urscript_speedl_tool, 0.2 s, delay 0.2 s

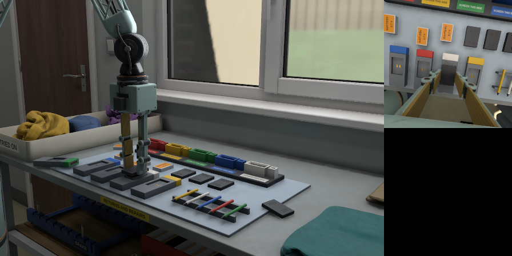R -170 372 1172, 0 100 0, 76 0 -65, 46. Base. Camera 439, 0 22 98, 100 0 0

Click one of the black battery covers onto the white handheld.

speedl(in_tool([0.004, 0.002, 0.017, 0.00, 0.00, 0.00]), a=5)
rq_move(206)
set_base([0.000, 0.000, 0.00])
